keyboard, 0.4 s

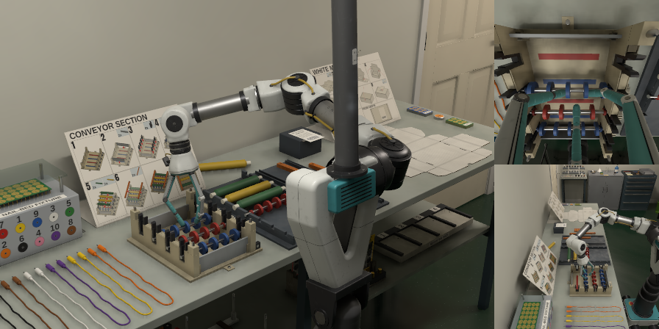R -149 963 1847, 16 97 -17, 97 -12 22, 38, tips 0 -30 199, 26 17 200, -13 7 196. Base. Camera 1033, 0 39 92, 100 -1 0

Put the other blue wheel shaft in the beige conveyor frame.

> z4 thumb 0 -11 2 index 11 13 3 middle -3 1 0
